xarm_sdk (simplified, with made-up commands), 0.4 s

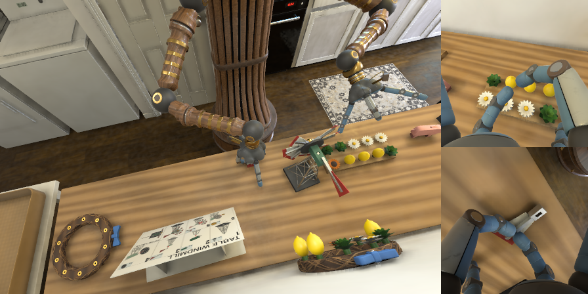R 654 -137 806, 1 0 -100, -9 100 0, 2, tips 0 -11 163, 139 0 162, 0 11 162, -130 -1 170. L 686 394 1009, 90 21 -38, 43 -62 65, 13, tips 0 16 163, 146 0 158, 0 -16 163, -146 0 158. Base. Camera 1043 -287 1754, -47 2 -88, 20 97 -9
right.set_servo_cartesian([654.5, -137.0, 806.0, 180.0, 0.5, -174.6])
right.set_gripper_position(8)
right.move_thumb(0.0, -10.9, 162.6)
right.move_index(138.6, -0.1, 161.9)
right.move_middle(-0.1, 10.6, 162.1)
right.move_ring(-129.8, -0.6, 170.4)
left.set_servo_cartesian([686.3, 393.8, 1008.9, 120.5, -40.7, 82.4])
left.set_gripper_position(58)
left.move_thumb(0.0, 16.4, 163.2)
left.move_index(145.5, 0.0, 157.7)
left.move_middle(-0.1, -16.5, 163.2)
left.move_ring(-146.1, 0.1, 157.5)
base.move(0.0, 0.0, 0.0)

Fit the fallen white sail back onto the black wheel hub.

right.set_servo_cartesian([653.5, -130.8, 857.2, 177.8, 0.6, -177.8])
right.set_gripper_position(0)
right.move_thumb(0.0, -7.8, 159.9)
right.move_index(140.7, -0.1, 159.9)
right.move_middle(-0.1, 5.8, 159.2)
right.move_ring(-131.0, 0.3, 169.9)
left.set_servo_cartesian([686.4, 393.6, 1009.0, 120.5, -40.7, 82.4])
left.set_gripper_position(59)
left.move_thumb(0.0, 15.8, 163.2)
left.move_index(145.5, 0.0, 158.0)
left.move_ring(-145.7, 0.1, 157.6)
base.move(0.0, -0.1, 0.0)
